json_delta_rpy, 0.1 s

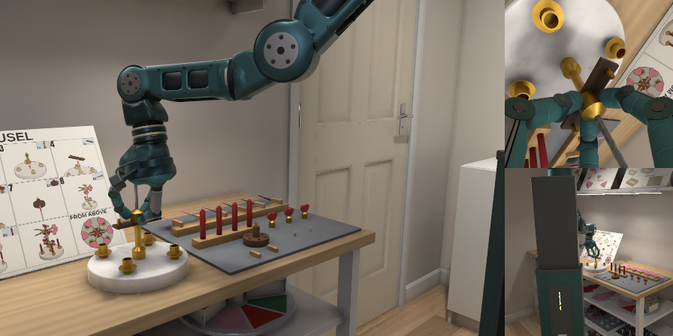R 569 -174 921, 28 -33 -90, 59 -68 43, 19, tips 0 -16 151, 17 10 152, -16 9 152. Base. Camera 352 635 1162, 0 -98 -18, -100 0 0

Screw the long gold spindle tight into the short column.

{"arm": {"position": {"x": 0.1, "y": 0.5, "z": -0.1}, "rotation": {"roll": 0.1, "pitch": 0.1, "yaw": -5.0}, "grip": 0.03}}
